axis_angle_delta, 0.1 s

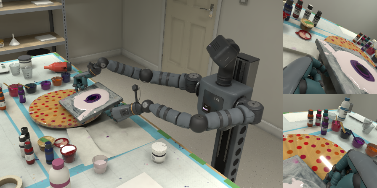R 561 -591 88, 39 15 -91, 49 -87 6, 0, tips 21 44 80, 20 43 123, 6 43 75, -10 40 66, -22 39 60. L 500 -329 85, -9 -91 -40, -99 3 15, 33, tips 21 -16 124, 14 -84 125, 6 -44 74, -10 -40 66, -22 -39 60. Camera 1196 814 873, -54 -70 -46, -80 60 4

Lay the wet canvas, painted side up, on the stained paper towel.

right position: 0.0 0.1 0.1; rotation: 0.54 -0.24 0.81 0.4; thumb: 0.0 0.0 0.0; index: 0.0 -0.5 -0.3; middle: 0.0 0.0 0.0; ring: 0.0 0.0 0.0; little: 0.0 0.0 0.0
left position: -0.1 -0.1 0.1; rotation: -0.36 -0.36 -0.86 0.2; gripper: 3.7; thumb: -0.6 0.5 0.0; index: 0.1 0.0 0.0; middle: 0.0 0.0 0.0; ring: 0.0 0.0 0.0; little: 0.0 0.0 0.0
